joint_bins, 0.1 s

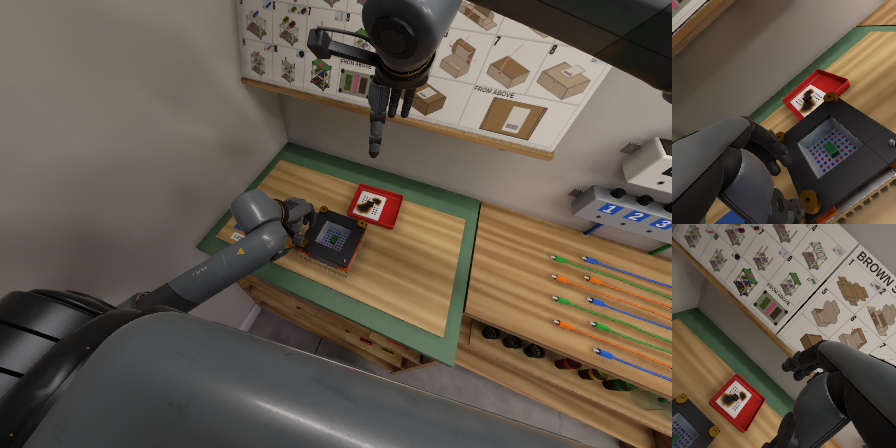R joints 96 44 -62 101 -111 94 -106, 503 48 454, 0 0 -100, 100 0 0, 96, tips 17 -13 122, 29 106 123, 6 107 125, -18 107 121. L joints -11 44 -25 134 14 -67 34, 442 206 149, 0 -1 -100, -98 19 0, 38, tips 17 -19 123, 26 -74 124, 6 -74 124, -13 -40 66. Torso joints 770. Base. Head 16 56. Camera 119 20 713, 54 15 -83, 28 -96 0

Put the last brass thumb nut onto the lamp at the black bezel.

128 128 128 128 128 128 128 255 128 128 128 128 128 128 128 128 128 128 128 128 125 125 131 118 124 135 132 101 128 128 128 128 128 128 128 128 128 128 128 128 128 128 128 128 128 128
